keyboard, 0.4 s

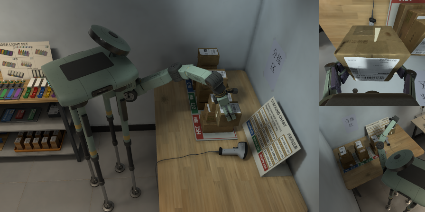R 375 1058 1070, 46 89 1, -4 1 100, 101. Base. Camera 1438, 0 69 73, 100 1 0

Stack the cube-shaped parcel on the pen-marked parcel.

> d7 r3 w94 x5
